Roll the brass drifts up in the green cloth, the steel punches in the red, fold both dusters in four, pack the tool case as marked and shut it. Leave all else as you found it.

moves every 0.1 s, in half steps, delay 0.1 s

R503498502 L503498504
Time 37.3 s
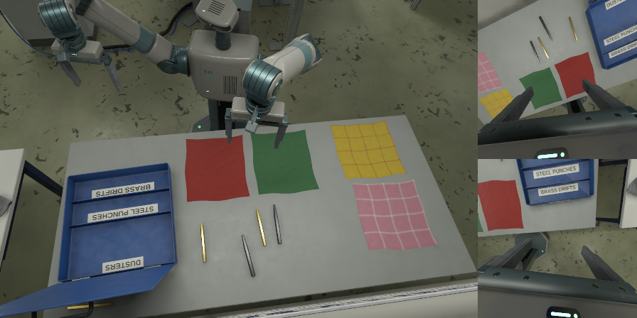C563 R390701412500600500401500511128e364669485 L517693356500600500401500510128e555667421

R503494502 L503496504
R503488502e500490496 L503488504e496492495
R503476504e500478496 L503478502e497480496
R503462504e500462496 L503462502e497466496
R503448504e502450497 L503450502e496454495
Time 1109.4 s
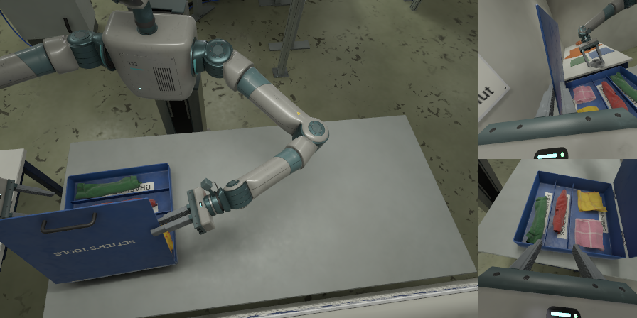C563 R342763326560579511518500402080e278693399 L445720298409521465472530591015e570715379

L493514546478502495500
L493516546480500495500
L493516546479500497500
L493518544479500497500e512498516
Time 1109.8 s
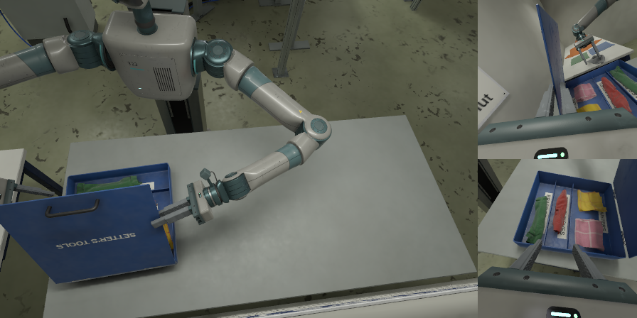C563 R342763326560579511518500402080e278693399 L444723305409520463474541587015e572715382

L493518544479500497500
L494520543480500495500
L493522542480500495500
L494524540478500495500
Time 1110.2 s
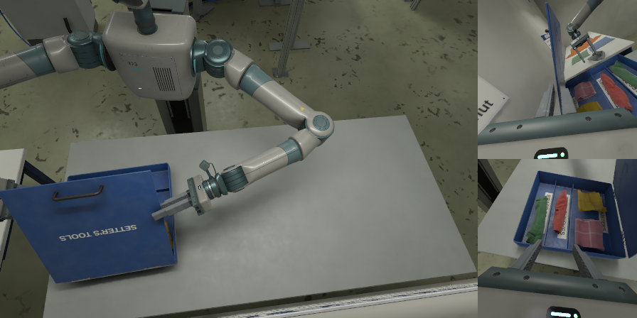C563 R342763326560579511518500402080e278693399 L443726311409517461474551582015e575713385

L494524540479500497500e507474504
L491522541480502498500e505508507
L491520536481502496500e504548514
L491522536483500497500e501572519
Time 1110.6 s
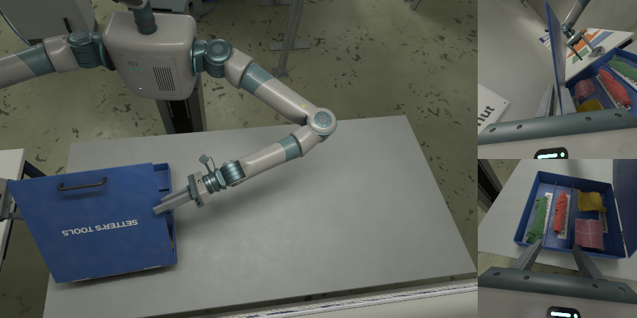C563 R342763326560579511518500402080e278693399 L442730317409515460476560576016e576713387

L494524536481498496500e499580522
L495524534481498496500e498574524
L496520528483500497500e497564521
L498512520487500499500e497542514
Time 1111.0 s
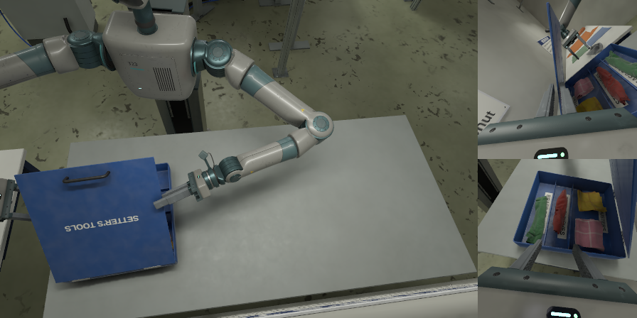C563 R342763326560579511518500402080e278693399 L441734322410513459477567570016e576725391

L499506511
hold
L500500504
hold
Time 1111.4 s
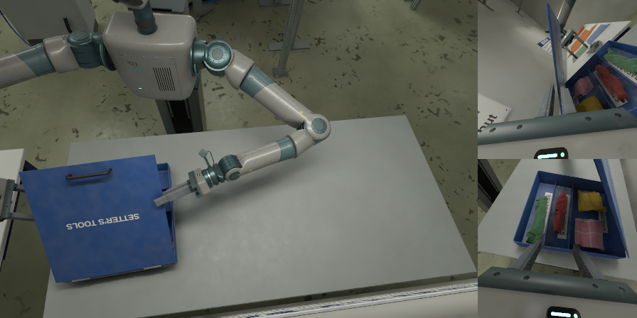C563 R342763326560579511518500402080e278693399 L441735323410511458477570567016e576728392

hold
hold
R493480505498500503497
R482460508496500507491
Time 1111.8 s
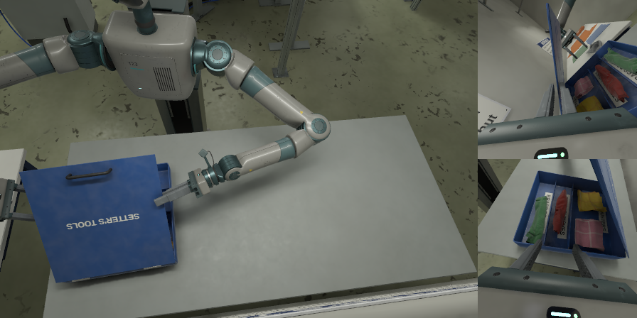C563 R342763326560579511518500402077e278693399 L441736323410511458477570567016e576728392

R468432512491502511500
R458412513489502515494
R452396517488502518500
R452390517487500520494
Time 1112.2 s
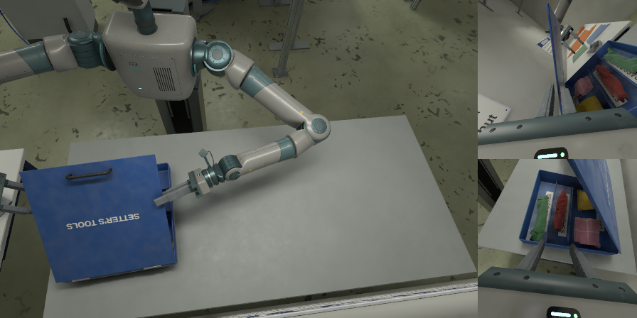C563 R337752328555583507518496402065e275688405 L441736323410511458477570567016e576728392

R455386516487500520500e489452535
R463384514485500519500e493448533
R475380511483502518500
R488378509484502516496
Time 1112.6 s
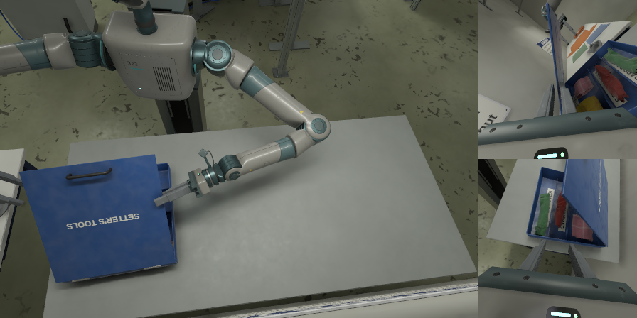C563 R330735330546589500518490402059e273681411 L441736323410511458478570567016e576728392

R501376507482504515500
R506376506482504515500
R510376506482504515500e511446509
R513376505482502515495
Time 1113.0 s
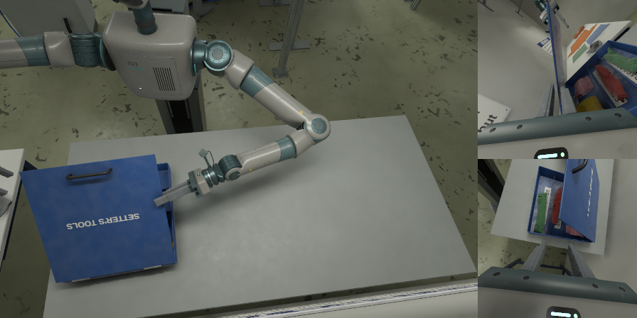C563 R330716330538592490517483403055e273674414 L441736323410511458478570567016e576728392

R518378505480502516500
R527382506480502516500
R545402509481504517500
R567426512484506516500e526444490
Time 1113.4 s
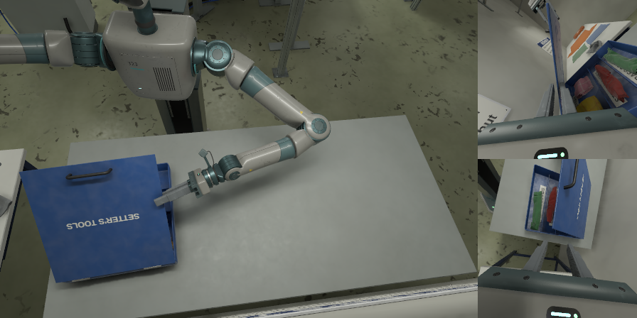C563 R334698331530593480517474405050e276666415 L440736323410511458478570567016e576728392

R586458514487506516500e528448483
R597478515489504512497e530452480
R601492515489504512500
R603500516490504510500
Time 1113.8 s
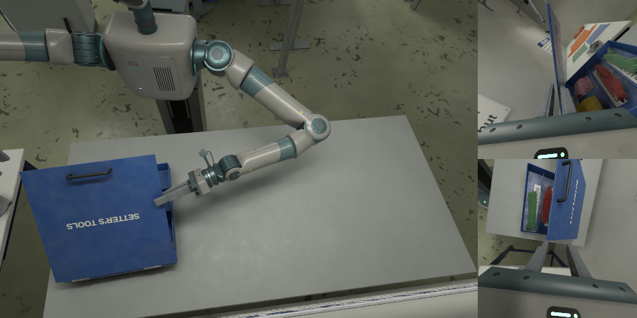C563 R347693333522594473517469406047e280658412 L440736323410511458478570567016e576728392

R605502517490504510500
R605502517490504510500
R606502516490504510500e554446461
R605502517490504510500
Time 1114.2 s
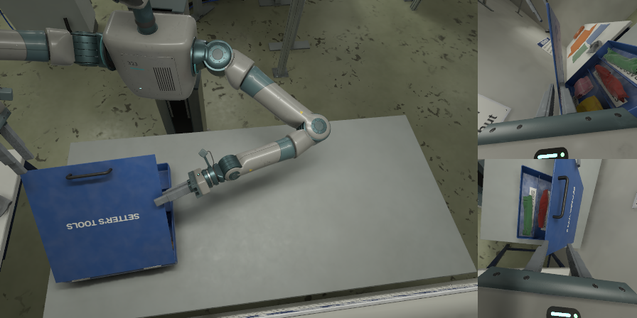C563 R363694335516593468517465408047e287651407 L440736323410511458478570567016e576728392

R605502517490504510500
R603502516490504510497
R598506513491504509500
R591512510492504507497e574452457
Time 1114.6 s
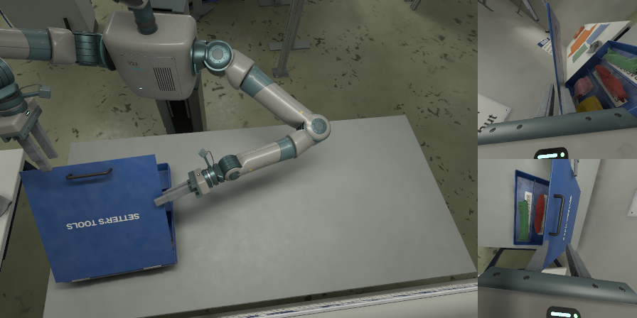C563 R378694336510592462516461409044e297642400 L440736323410511458478570567016e576728392

R578522504
R564528499 L502496501500498500497
R552536497499500502500
R545538493500500500497
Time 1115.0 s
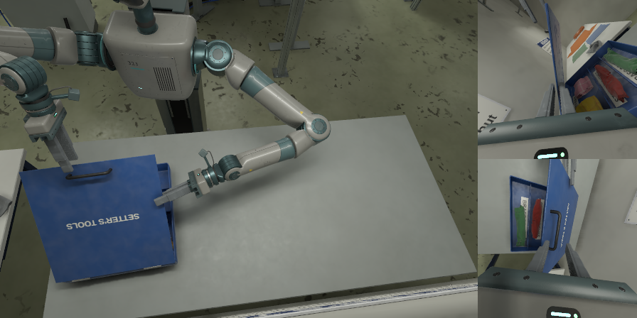C563 R389698336507591460516459410043e306638395 L440736323410512458478570567014e576728392

R535534494
R528528495
hold
R509508500
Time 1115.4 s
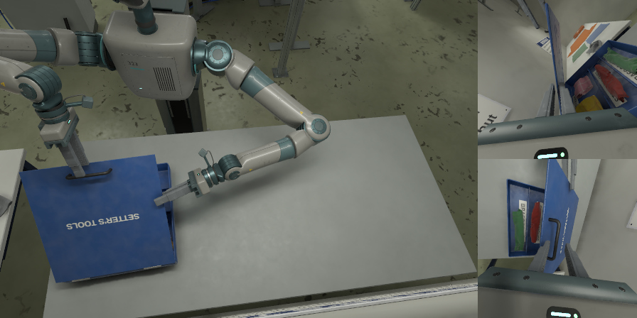C563 R394703335507591460516460410040e310638390 L440736323410512458478570567014e576728392

hold
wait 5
R496498503
hold
hold
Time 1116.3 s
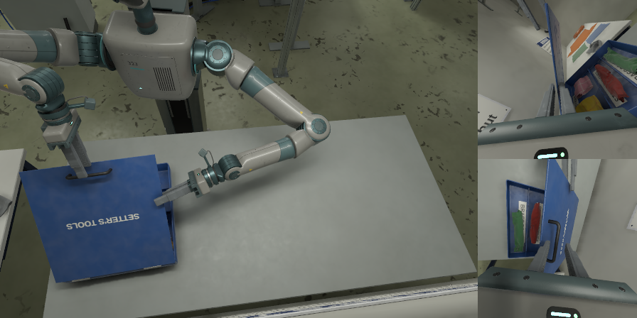C563 R395703335507591460516460410040e310638390 L440736323410512458478570567014e576728392

hold
R501500503
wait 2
R501508498500500500497
R500518496500498500494
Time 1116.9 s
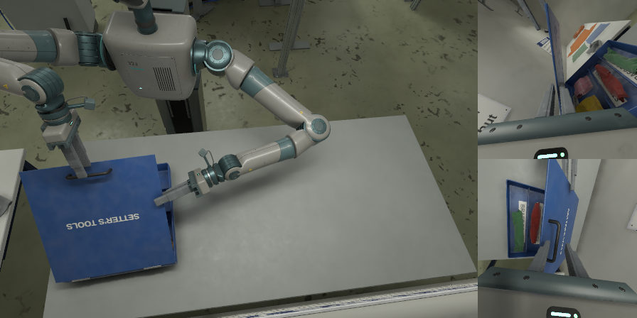C563 R395704335507591460516460410037e310639390 L441736323410512458478570567014e576728392

R502528492
R502530492499498502496e505510487
R502532492
R502530492
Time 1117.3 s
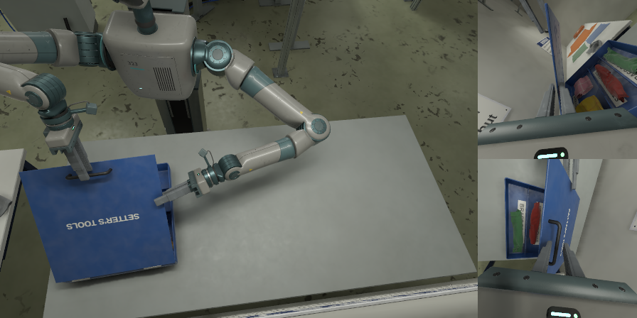C563 R395708333507591460517460410030e310640388 L441736323410512458478570567014e576728392

R501522494
hold
R500504500
R499500502498500499493
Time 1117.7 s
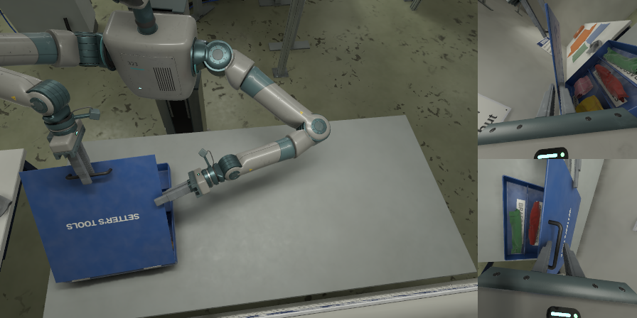C563 R395711332507591460517460410030e311641387 L441736323410512458478570567013e576728392

hold
R499498502500500500495
hold
R501498503500500500493
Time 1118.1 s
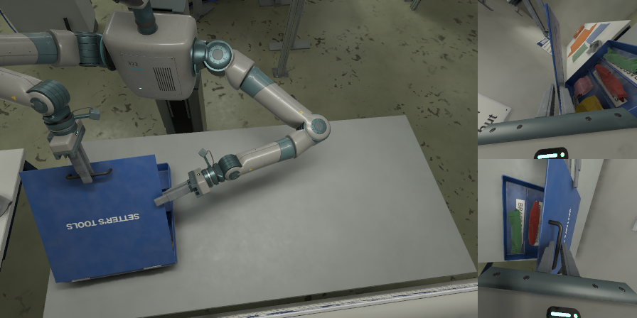C563 R395711332507591460517459410017e310641387 L441736323410512458478570567014e576728392

hold
R501498503500500500496
hold
hold
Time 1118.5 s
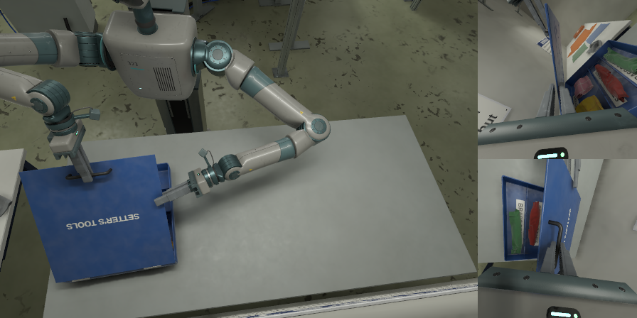C563 R395711332507591460516460410010e311641387 L441735323410512458478570567013e576728392

hold
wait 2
L503498502499500502511
L508498502499500502521
L521500507
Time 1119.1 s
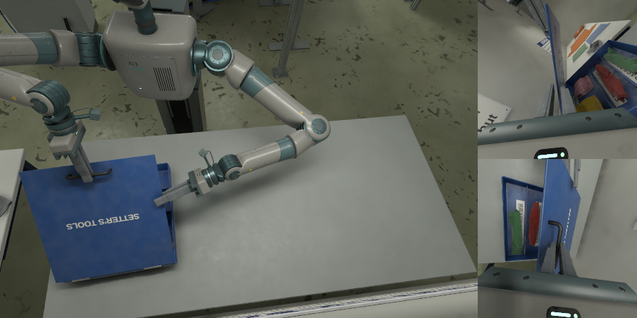C563 R395711332507591460516460410010e311641387 L441735323410511458477571567035e576728392

L538498510500500500506
L555498512
L567498515500500500505
L576500515500498500500
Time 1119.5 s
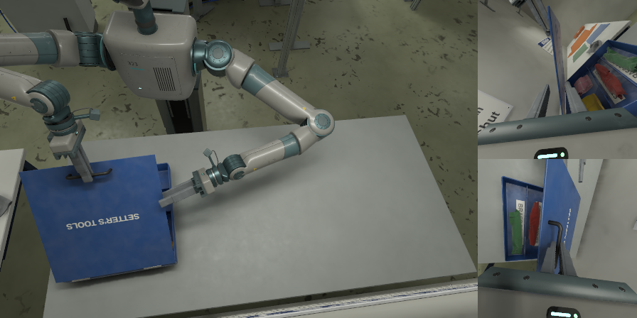C563 R395711332507591460516460410010e311641387 L446735324410511458477571567046e581717396

L583500516501496498500
L591502517503494495500
L598504518504492493504
L605506517503490490500
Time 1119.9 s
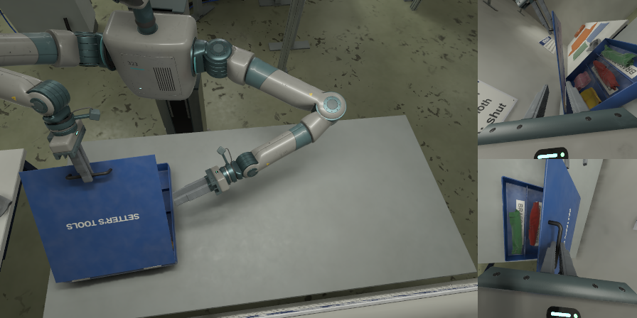C563 R395711332507591460516460410010e310641387 L459735326411512456476571567050e587703404

L605508517504490489500
L591508514503490490500e525470574
L570506509504492493500e518484558
L544504507503496495500e510496535
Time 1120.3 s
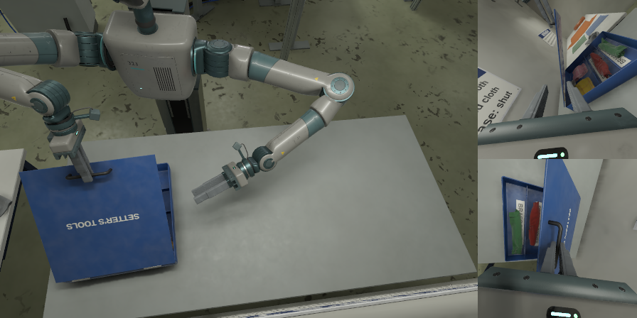C563 R395711332507591460516460410010e310641387 L475737328414517452476571567049e592697417

Le505498516
hold
hold
hold
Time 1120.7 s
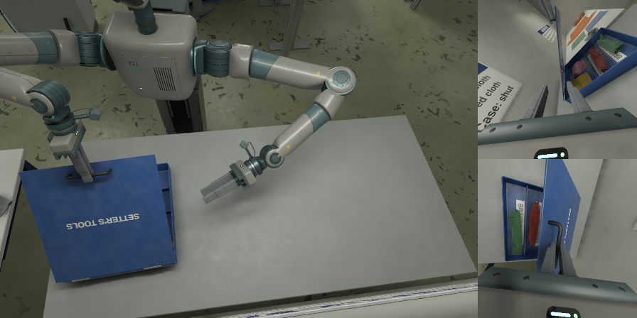C563 R395711332507591460516460410010e310642387 L479737328415519451477570567049e592697419

hold
R498504508502498501500
R497512517505498503500
R493522528510498503500
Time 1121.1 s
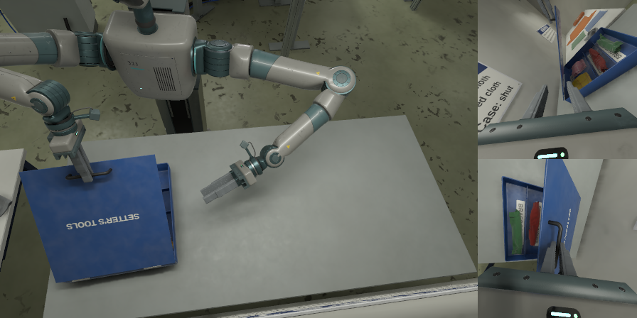C563 R395712333507592461516460410010e310642387 L479737328415519451477570567049e592697419

R493532537514498503500
R492538543516496504500
R491542545518496505500
R491544545518496505500e501512489
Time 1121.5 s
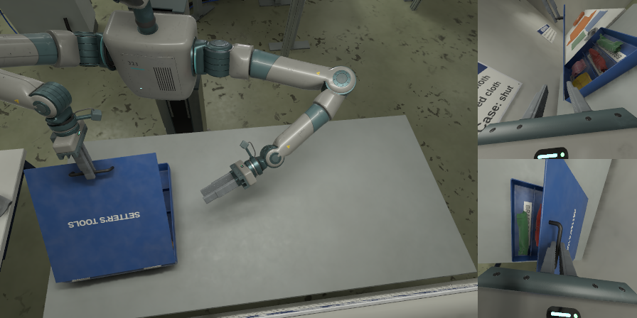C563 R394717338506594468516467407010e310644386 L479737328415519451477570567049e592697419

R491544545518498505500
R490544543518498505500
R490544543518498505500
R491546541518496505500
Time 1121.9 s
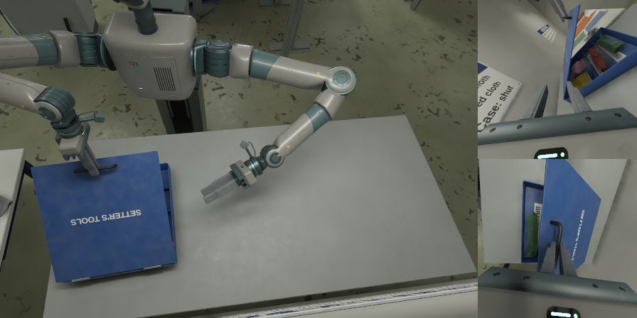C563 R393724344504597477516476404010e310645384 L479737328415519451477570567049e592697419

R490546538518496505500
R491546536518496505500
R491546536518498505500
R491548536518498505500e509518480
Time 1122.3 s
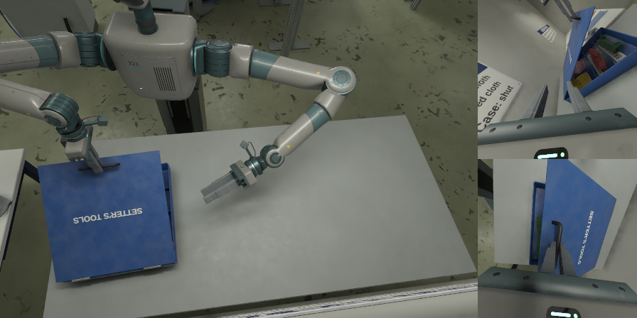C563 R392731350503599486517486403010e310649382 L479737328415519451477570567049e592697419

R490548534518498505500
R491550532516496504500
R492548530516496504500
R493542526514498503500
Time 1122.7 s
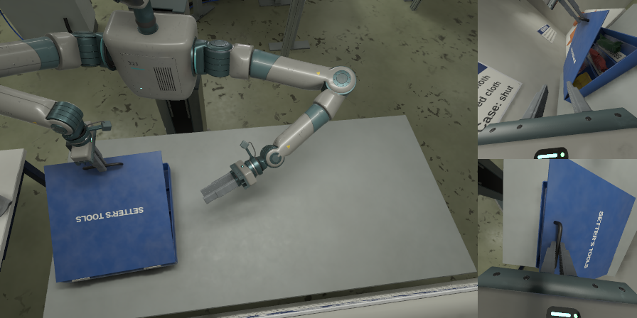C563 R391739355501600495517495402010e310652379 L479737328415519451477570567049e592697419

R494532519511498504500
R495520513
hold
hold
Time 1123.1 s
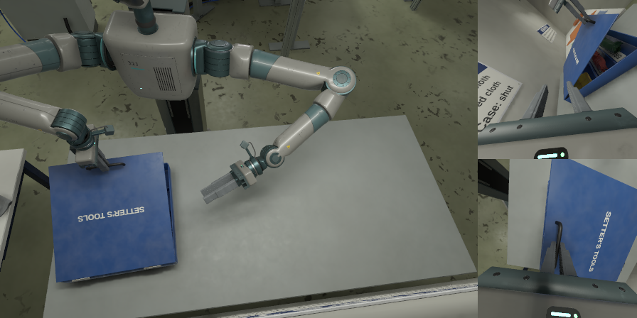C563 R391743357500600500517500402010e311655377 L479737328415519451477570567049e592697419

R496498503500498500500
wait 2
R495504504502498501500
R495510509504498500500
R495522513508498502500
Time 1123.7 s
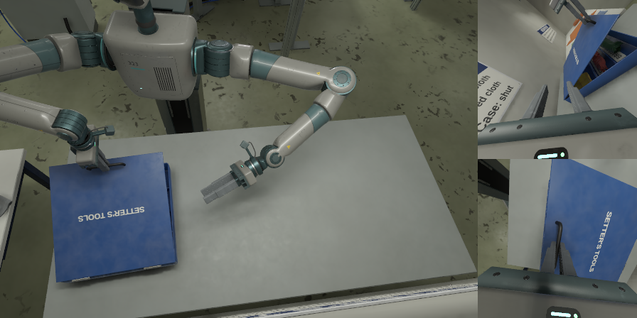C563 R391744357500600500518500402010e311655377 L479737328415519451477570567049e592697419

R493530517511498501500
R492534518512498502500
R492536518512498502500e510522483
R492538518513498505500e513520480
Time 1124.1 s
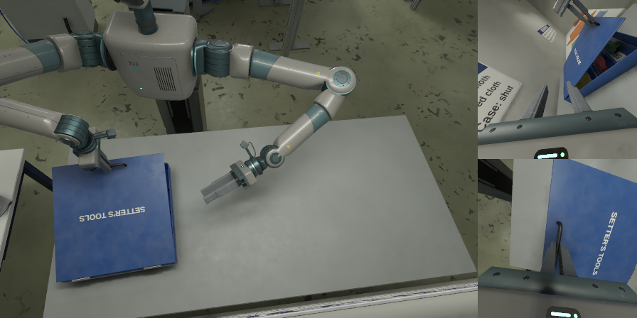C563 R390749359499600506518506402010e311659375 L479737328415519451477570567049e592697419

R492538518513498505500e513522480
R492540518513498505500e514526478
R493540517514498503500e512528479
R493540517514498503500
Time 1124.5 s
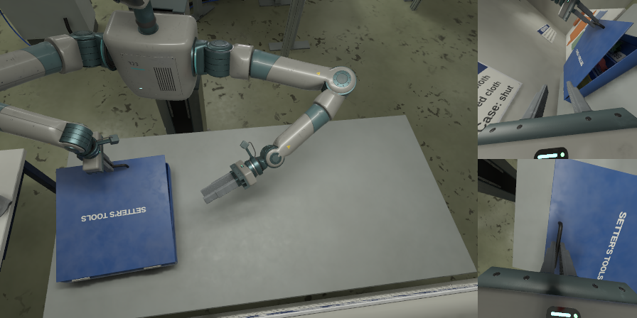C563 R390756362498599513517513402010e313662372 L479737328415519451477570567049e592697419

R493540517514498503500
R493540517512498502500
R493540517512498502500
R494540515512498502500
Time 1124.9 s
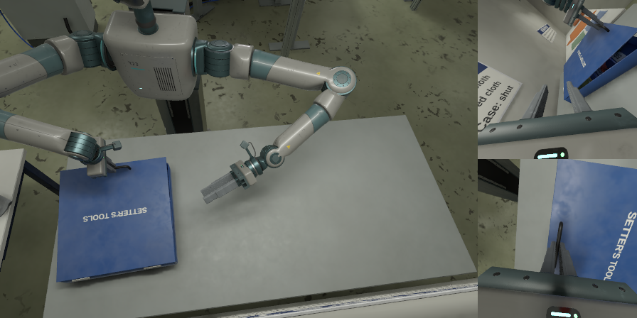C563 R390762363497598520517520404010e314667369 L479737328415519451477570567049e592697419

R492538514514498503500
R492532514511498504500
R493524512510498503500 L498498503
R494516510
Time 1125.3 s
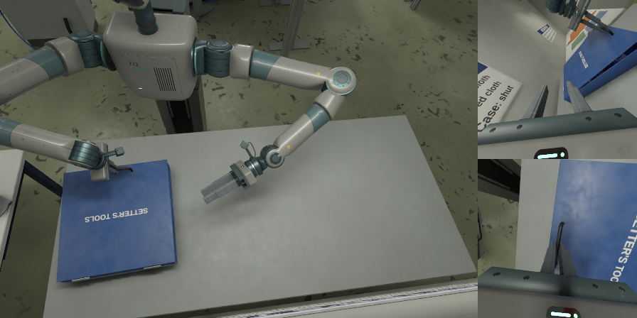C563 R389768365496597525517525405010e315671367 L479737328415519451477570567049e592697420

hold
hold
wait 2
R493498508
R493500508503498502500
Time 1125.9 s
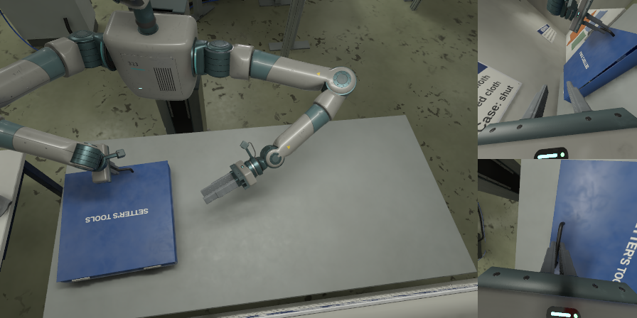C563 R389769365496596526517526405010e315673366 L479738328415519451477570567049e592697420

R493502508
R493506508505498503500
R493510508505500503500
R493512508505500503500
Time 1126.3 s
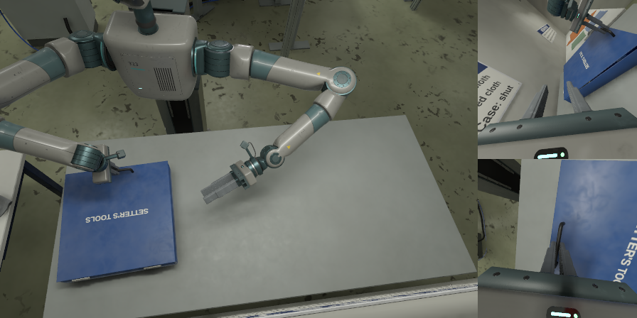C563 R389770365495596527517528406010e316674366 L479737328415519451477570567049e592697420

R493512508505498503500
R493512508505498503500
R493510508505498503500
R494508506505500503500
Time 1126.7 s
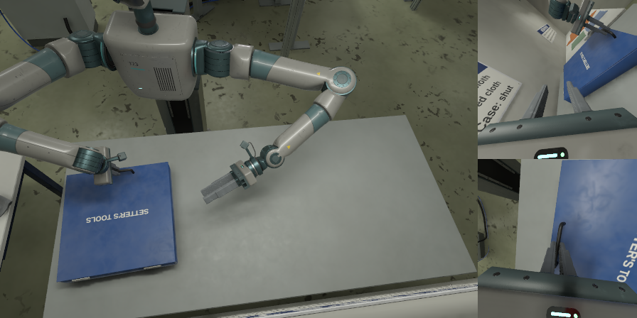C563 R389772365495595529517530406010e316675365 L479737328415519451477570567049e592697420

R494508506505500503500
R493510508e508508493
R493512508504500500500e510506494
R496500503500500500500e501502498
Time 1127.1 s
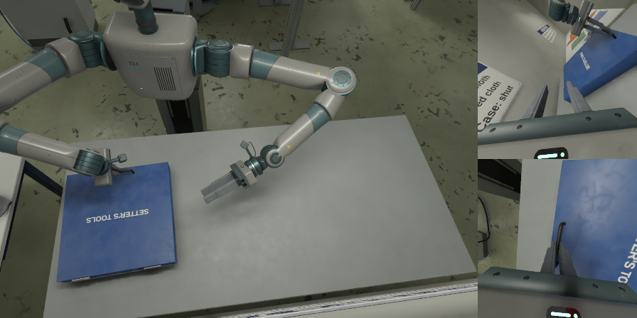C563 R389772365494595531517532407010e317676364 L479737328415519451477570567049e592697419

R495498504500500500500
hold
hold
hold
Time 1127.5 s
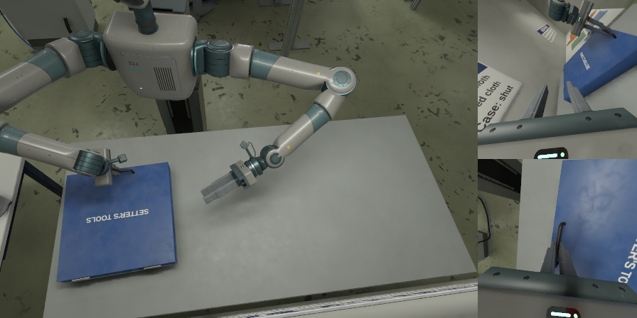C563 R389772365494595531517532407010e317676364 L479737328415519451477570567049e592697419

hold
R494500506502500501500
hold
R494504506
R494506506
R494508506
R494510506
R494514506
R494516506
R494518506
R494520506
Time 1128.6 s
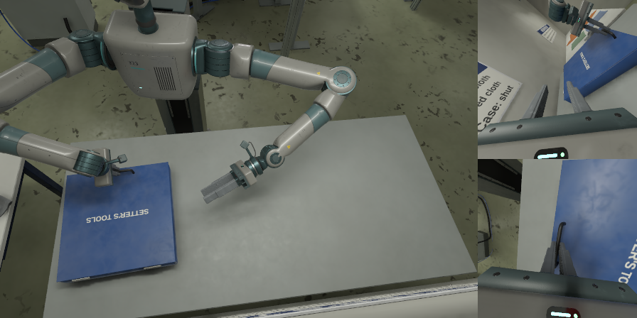C563 R389772365494595532517533407010e317676364 L479737328415519451477570567049e592696419

R497500501
R496498503
R496496503
hold
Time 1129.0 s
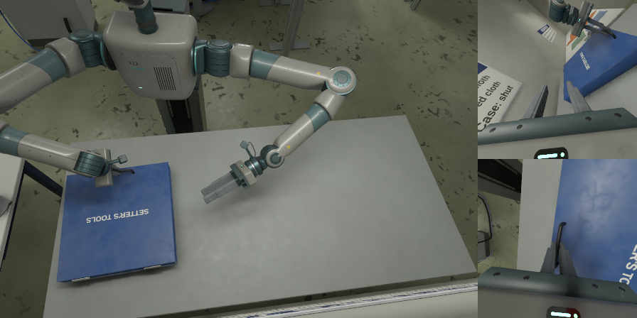C563 R389773365494594532517533407010e317677364 L479738328415519451477570567049e592697419

hold
hold
R496496503500500500522
R495496504
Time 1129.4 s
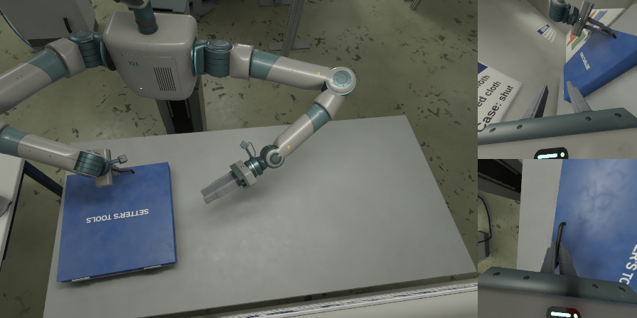C563 R389773365494594532517533407010e317677364 L479737328415519451477570567049e592697419

hold
hold
R498498503500498500504
R498492499
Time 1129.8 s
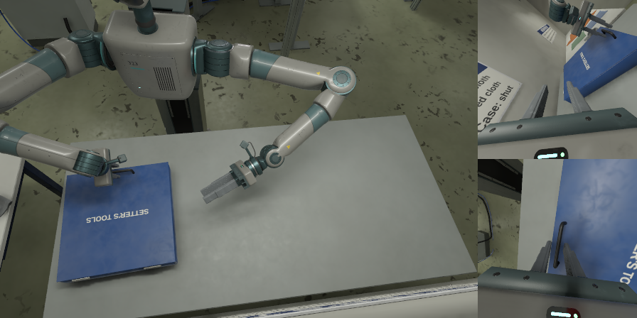C563 R389772366494594532517533407036e317677364 L479737328415519451477570567049e592697419

R500480496500500500506
R501462489
R502446485500500500508
R503428479e504460509
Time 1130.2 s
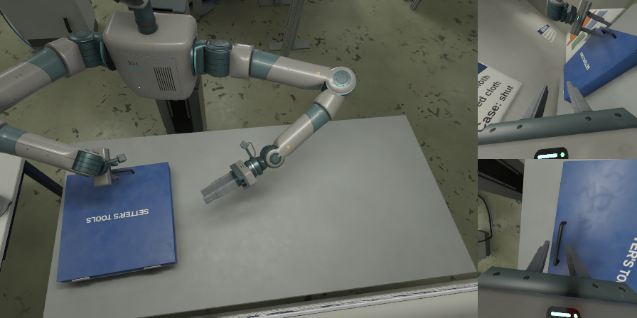C563 R389768364494594532517533407050e317674365 L479737328415519451477570567049e592697419

R503412474e505450512
R505396475e508444514
R505386475e506442517
R504384477e509444517
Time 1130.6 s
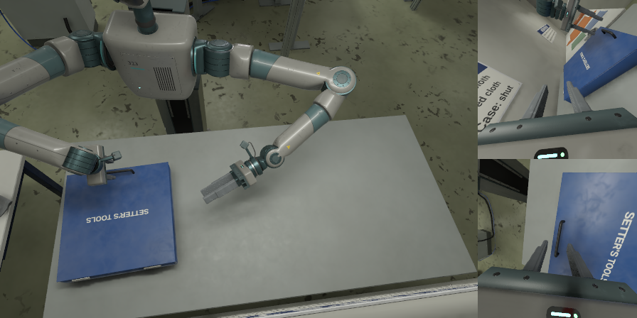C563 R390754360493594532517533407050e318666367 L479737328415519451477570567049e592696419

R503386479e508446518
R503398483e510452515
R502416488
R500442491
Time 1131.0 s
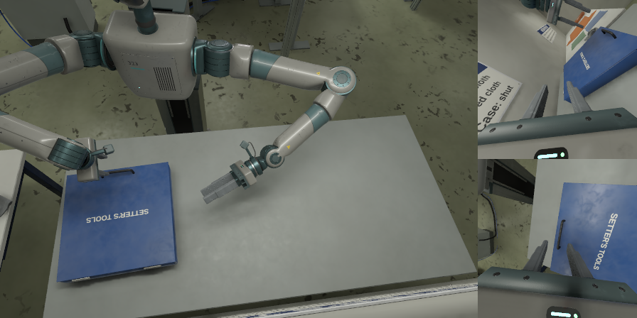C563 R391738357493594532517533407050e319658370 L479737328415519451477570567049e592696419

R500466496
hold
hold
hold
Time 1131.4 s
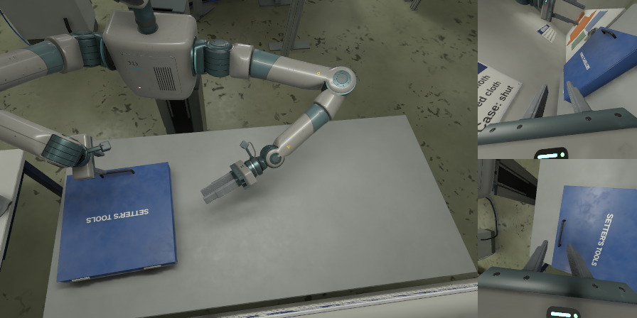C563 R391734356493594533517533407050e319657370 L479737328415519451477570567049e592696419

hold
hold
hold
R495500504
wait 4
